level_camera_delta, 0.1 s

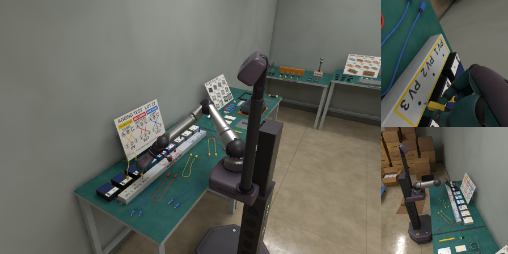R -298 953 1200, -42 87 27, -54 0 -84, 1, tips 17 35 125, 16 58 126, 7 45 64, -10 43 57, -22 41 52. Base. Camera 1040, 0 47 88, 100 0 0

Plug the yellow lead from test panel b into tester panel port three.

R499510499502500503499t500507498i501493498m500500499r500499499l500500500 B500500500
